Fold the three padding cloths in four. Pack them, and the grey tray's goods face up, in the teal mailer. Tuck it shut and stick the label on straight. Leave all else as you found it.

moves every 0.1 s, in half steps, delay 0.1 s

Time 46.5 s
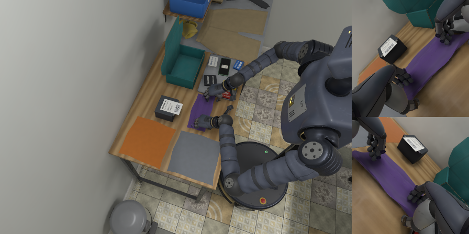C562 R553800435500600500400500508042t515518624i521575625m504575625r487575622l472578610e643739479 L538799391500600500584500446042t515481624i521425626m504425625r487424621l473422609e560742297

hold
hold
R500500500 L500502500
R500504500 L500504500
R500506500 L503506500
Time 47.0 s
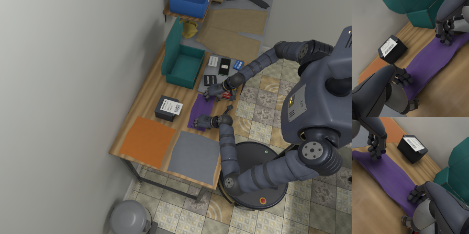C562 R553800435500600500400500508042t515518624i521575625m504575625r487575622l472578610e643739479 L538800392500600500584500446042t515481624i521425626m504425625r487424621l473422609e560742297

R500508500 L503508500
R500506500 L500508500
R502506499 L499506498
R502506499 L500506500
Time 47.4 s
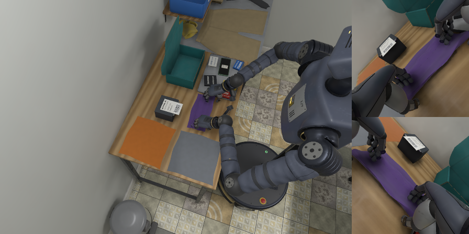C562 R553801435500600500400500508042t515518624i521575625m504575625r487575622l472578610e643740478 L538801392500600500584500446042t515481624i521425626m504425625r487424621l473422609e560743297

R500508500 L500506500
R500508500 L500506500
Lm500499500
hold
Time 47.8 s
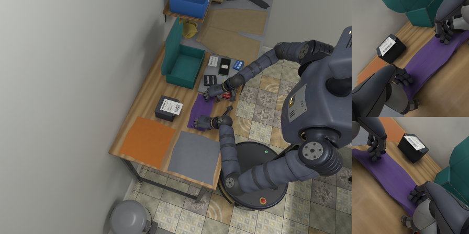C562 R553802435499600500400499508042t515518624i521575625m504575625r487575622l472578610e643740478 L538802392500600501584500446041t515482624i521425625m504425625r487424621l473422609e560743297

Lm500499501
hold
Rt500506500i500496500m500496500r500495500l500497500 Lt500495500i500505500m500504501r500505500l500506500
Lm500505500
Rm500496500r500495500l500496500 Lt500495500i500505500m500505500r500505500l500506500
Rt500505500i500496501m500496501r500495500l500496500 Lt500496500i500505500m500505500r500505500l500505500
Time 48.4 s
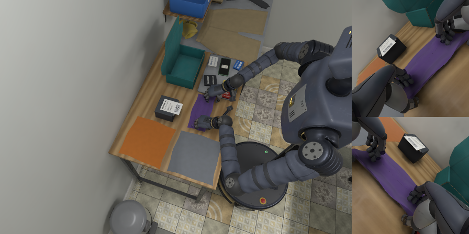C562 R553802435500600500400500508035t515521624i521572625m504571625r487570622l472574610e643740478 L538802392500600501584501446033t515477624i521429625m504430625r487429621l472428609e561743297

Rt500505500m500496501r500495500l500496500 Lt500496500i500505500m500505500r500505500l500505500
Rt500505500i500495500m500495500r500494500l500495500 Lt500496500i500505500m500505500r500505500l500505500
Rt500505500i500493500m500494500r500494500l500495500 Lt500496500i500506500m500505500r500505500l500505500
Rt500505500i500493500m500495500r500494500l500494500 Lt500495500i500506500m500505500r500505500l500505500
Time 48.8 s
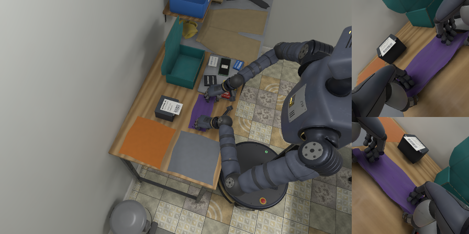C562 R552801435499600500400499508025t515527625i521567626m504566625r487563622l472568610e643740478 L538802392500600501584501446023t515473624i521434626m504436625r487436621l472435609e560743297

Rt500505500i500494500m500495500r500494500l501494500 Lt500495500i500506500m500505500r500505500l500505500
Rt500505500i500493500m500494500r500494500l501494500 Lt500495500i500507500m500505500r500505500l500505500
Rt500505500i500493500m500494500r500494500l500494500 Lt500495500i500507499m500505500r500505500l500505500
Rt500505500i500497499m500494500r500494500l500494500 Lt500495500i500508499m500505500r500505500l500505500
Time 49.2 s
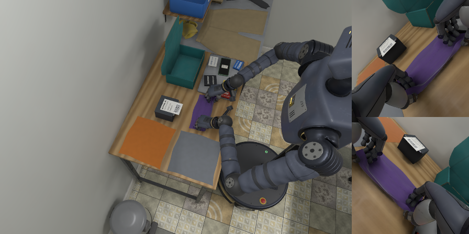C562 R552801435499600500400499508013t515533625i521561627m504559626r487556622l473561610e643740478 L538801392500600501584501446011t515467625i521440626m504442625r487442622l472441609e560743297

Rt500505500m500494500r500494500l500494500 Lt500495500i500508499m500505500r500505500l500505500
R504508502t500506500m500494500r500494500l500494500 Lt500494500m500505500r500505500l500505500
Rt499506500m500494500r500495499l500494499 Lt500494500i500507499m500505500r500505500l501505500
Rt499507499m500500499l500494499 L500508497t500494500i500507499m500505500r500505500l501505500
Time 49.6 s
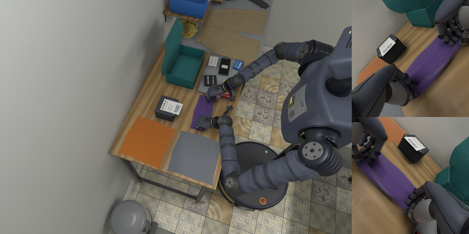C562 R553801435499600500400499508005t516537625i521560625m504553626r487549622l472553609e643740478 L538801392500600501584500446000t515462625i522446626m504447626r487448622l472447609e560743297

R503508503t499509499 Lt500492499m500506500r500505500
Lt500490497i499505498m500503499
Rt499508499 Lt502476491i498512495m501507497
Rt500513495i500494498m500497499r500504500l500504500 L500508497t503464484i497519492m501510495
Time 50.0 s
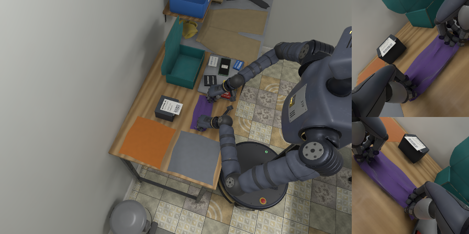C562 R553801435500600500400500508001t516542626i521561625m504555625r487547621l472549609e643740478 L538801392500600501584500446000t515462626i522447626m504449626r487453622l473451609e560743298

Rt502525488i499486495m500491497 Lt504462481i497521490m501511494
Rt504535482i499481493m501489496r500502501l500502500
Rt504533483
Rt504532484
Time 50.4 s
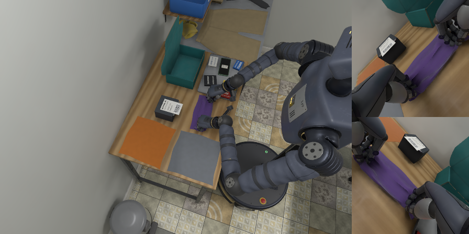C562 R553801435500600500400500508000t516546624i521559625m504554626r487550622l472552609e643740478 L538801392500600501584500446000t515461626i522447626m502450626r487453622l473451609e560743297

hold
hold
R500506503
hold
R500508503
hold
hold
L497508497
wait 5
R500506503
hold
hold
R500500503 L499500498
R500494503 L499494498498498501500
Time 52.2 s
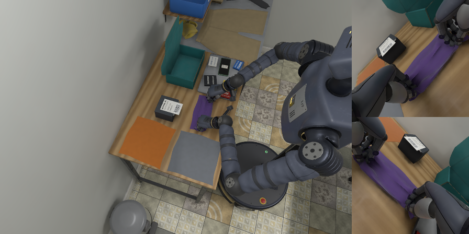C562 R553801435500600500400500508000t516546624i522559625m505554626r487550622l472552609e643740478 L538801392500600500584500446000t515461626i523447626m502450626r487453622l473451609e560743297

R497484503 L497482500
R497472503m500490495 L497472500
R497464500 L497464500
R497460500 L496460501
